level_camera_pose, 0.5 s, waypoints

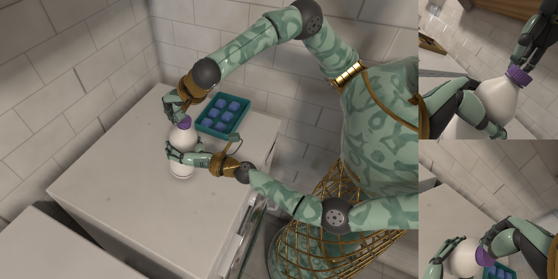R -97 451 464, -1 100 0, -73 -1 68, 0, tips 21 41 99, 18 47 104, 3 54 105. L -96 534 469, -44 13 89, 90 2 44, 70, tips 8 4 104, 19 -79 107, 4 -78 107. Camera 662, -3 75 66, 100 4 0
R476613366499600500427499568000t500500500i500500500m500500500 L476634367456513589590502544070t500500500i500500500m500500500

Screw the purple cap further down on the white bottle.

R473610365500600500426500568056t491460505i500525502m500518500 L475634367456514589590500544055t513474502i497510501m498510499
